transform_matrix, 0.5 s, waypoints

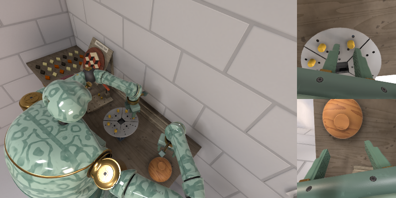R 373 -346 169, 0 0 -100, -25 97 0, 70. L 454 -47 153, 0 0 -100, -48 -88 0, 29. Base. Camera -29 -420 992, 58 33 -75, 59 -80 10
right matrix: -0.969 -0.245 0.000 0.373 -0.245 0.969 0.003 -0.346 -0.001 0.003 -1.000 0.169; gripper: 0.070
left matrix: 0.880 -0.476 0.004 0.454 -0.476 -0.880 0.003 -0.047 0.002 -0.004 -1.000 0.153; gripper: 0.029
base: 0.000 0.000 0.000

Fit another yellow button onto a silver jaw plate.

right matrix: -0.696 -0.718 0.003 0.319 -0.718 0.696 0.004 -0.385 -0.005 0.000 -1.000 0.112
left matrix: 0.937 -0.350 -0.004 0.460 -0.350 -0.937 0.003 0.127 -0.005 -0.002 -1.000 0.159
